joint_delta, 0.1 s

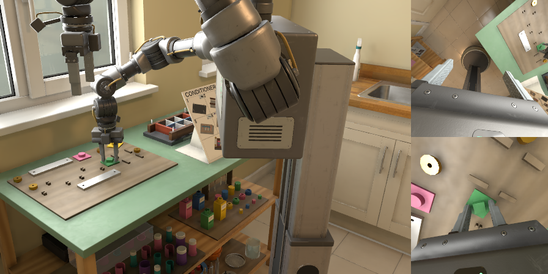R joints 73 48 -102 76 -63 -5 28, 521 -437 29, 0 0 -100, -100 0 0, 38. L joints 150 -3 -135 104 -29 48 -160, 456 35 451, 0 0 -100, 0 -100 0, 110. Torso joints 872. Base. Camera 195 936 693, -3 -92 -38, -100 2 2

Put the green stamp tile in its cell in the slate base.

R499503501504505496500462 B500500500
